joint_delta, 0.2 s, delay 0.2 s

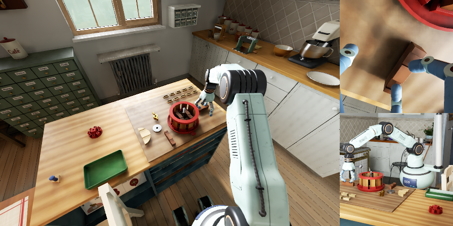R joints 23 47 66 4 58 -35, 561 -248 41, 0 0 -100, 98 18 0, 71, tips 0 -73 147, 25 15 137, -26 15 137. Torso joints 237. Base. Camera 50 184 664, 64 -22 -73, -33 -94 0

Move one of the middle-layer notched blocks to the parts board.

R501480494499526501504t500500500i503502503m497502503 B500500500
